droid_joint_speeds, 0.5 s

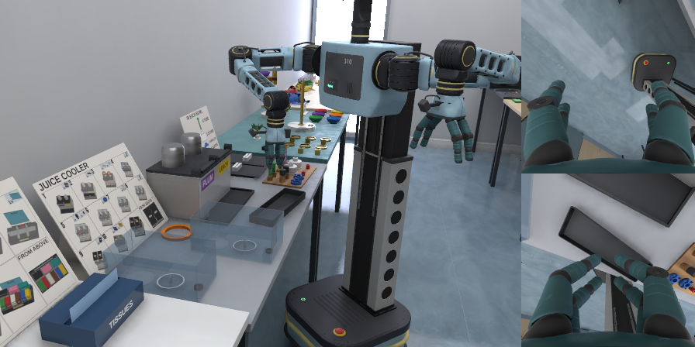R joints 90 32 -113 123 -102 71 24, 332 -72 182, 0 -1 -100, -36 -93 1, 17, tips 19 -17 131, 19 17 131, -19 17 131, -19 -17 131. L joints 85 124 -72 118 -81 101 -94, 237 529 377, 0 0 -100, 0 -100 0, 112, tips 19 66 131, 19 -66 131, -19 -66 131, -19 66 131. Torso joints 748. Base. Camera 1141 1233 677, -47 -82 -33, -87 50 2

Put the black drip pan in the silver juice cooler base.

[-0.17, -0.40, -0.29, -0.18, -0.28, -0.25, -1.04, 0.84, 0.000, 0.000, 0.000, 0.000, 0.000, 0.000, 0.000, 0.000, 0.000, 0.000, 0.000, 0.000, 0.00, 0.00, 0.00, 0.00, 0.00, 0.00, 0.00, 0.00, 0.000, 0.000, 0.000, 0.000, 0.000, 0.000, 0.000, 0.000, 0.000, 0.000, 0.000, 0.000, 0.001, 0.000, 0.000, 0.000]
